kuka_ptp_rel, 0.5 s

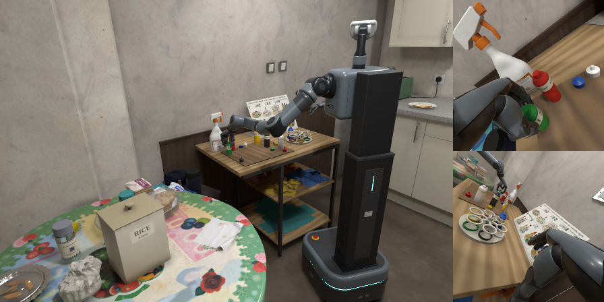R joints 55 26 -22 38 92 -72 -78, 707 -160 135, 7 28 -96, 26 92 29, 96, tips 17 -13 122, 29 106 123, 6 107 125, -18 107 121. L joints -11 50 7 89 35 -49 28, 472 618 73, 1 0 -100, -87 -49 -1, 32, tips 16 -20 124, 26 -69 125, 6 -69 125, -13 -42 57. Torso joints 745. Base. Camera -1325 985 762, 91 -18 -37, -21 -98 -5

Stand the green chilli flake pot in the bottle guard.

R: PTP_REL {A1 0.27, A2 -0.12, A3 0.03, A4 -0.57, A5 0.04, A6 -0.06, A7 -0.27}
R: GRIP(95.5)
L: PTP_REL {A1 -2.92, A2 4.89, A3 8.49, A4 12.70, A5 4.95, A6 -12.61, A7 1.68}
L: GRIP(17.5)
